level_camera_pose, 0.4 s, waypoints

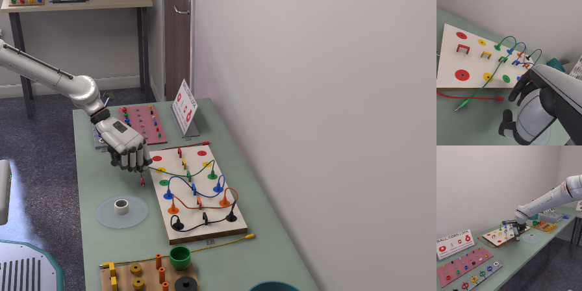R -246 952 1344, 1 100 -6, 92 -4 -39, 10, tips 24 44 155, 25 89 157, 9 61 105, -14 57 94, -30 56 85. Base. Camera 1002, 2 53 85, 100 -4 0
R438738586501600494592496461010t500500500i500500500m500500500r500500500l500500500 B500500500

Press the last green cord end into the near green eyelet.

R445745595517598486577478440010i499500500
